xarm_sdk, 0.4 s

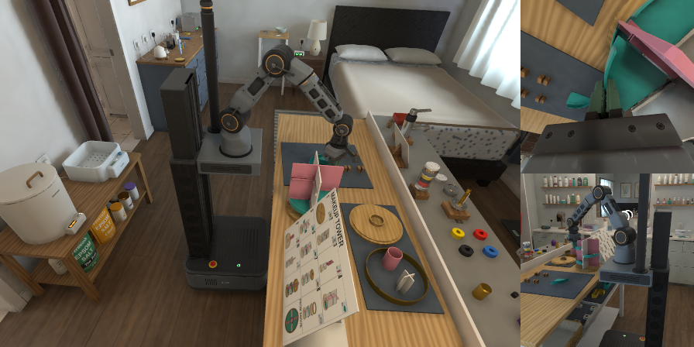R 486 -146 196, 0 -1 -100, -74 -67 0, 4. Base. Camera 179 -1075 900, 0 77 -64, 100 3 3
arm.set_servo_cartesian([485.7, -145.6, 195.9, 179.8, -0.2, -47.6])
arm.set_gripper_position(34)
base.move(0.0, 0.0, 0.0)

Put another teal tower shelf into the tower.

arm.set_servo_cartesian([477.3, -153.5, 195.3, 179.7, -0.2, -47.6])
arm.set_gripper_position(0)
